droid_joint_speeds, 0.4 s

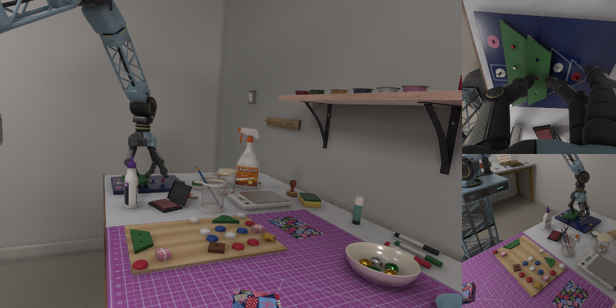R joints -45 53 0 89 -1 38 49, 585 523 57, 0 0 -100, 100 -6 0, 20, tips 0 -22 176, 30 95 177, 0 22 178, -30 95 177. Torso joints 520. Camera 329 -695 344, 48 86 -15, 88 -48 7

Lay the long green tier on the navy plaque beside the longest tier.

[0.00, 0.03, 0.00, 0.00, 0.00, -0.03, 0.00, 0.97, 0.000, 0.000, 0.000, 0.000, 0.000, 0.000, 0.000, 0.000, 0.000, 0.000, 0.000, 0.000, 0.000]
